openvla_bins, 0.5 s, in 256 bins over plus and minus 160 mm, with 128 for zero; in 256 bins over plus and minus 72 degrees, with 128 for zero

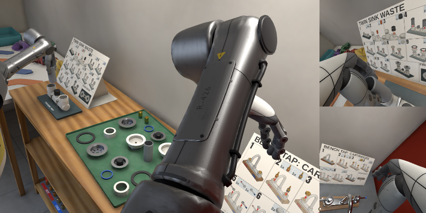R 159 81 569, -5 86 51, 99 -3 14, 104, tips 9 -10 133, 25 112 135, 7 113 135, -11 113 131. L -579 -196 1539, -4 86 51, 5 51 -86, 33, tips 15 -26 134, 26 -74 135, 7 -76 135, -11 -47 60. Base. Camera 843, 5 -86 -51

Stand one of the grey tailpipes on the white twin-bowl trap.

128 128 128 128 128 128 255 128 128 128 128 128 128 128 128 128 128 128 128 118 132 137 129 126 127 43 128 128 128 128 128 128 128 128 128 128 128 128 128 128 128
